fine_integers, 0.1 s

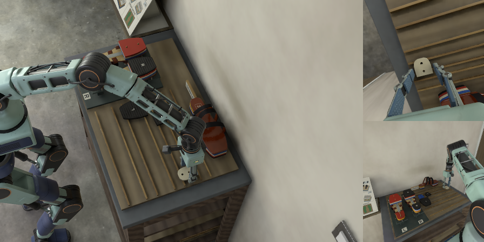R 576 -358 44, 0 0 -100, 0 100 0, 61. Base. Camera 191 -1049 1612, 24 48 -84, 93 -37 5
57552,-35781,4417,61,31367,6,6142,0,0,0

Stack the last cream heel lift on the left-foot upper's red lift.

57532,-35804,4217,101,31401,37,6141,1,-3,0
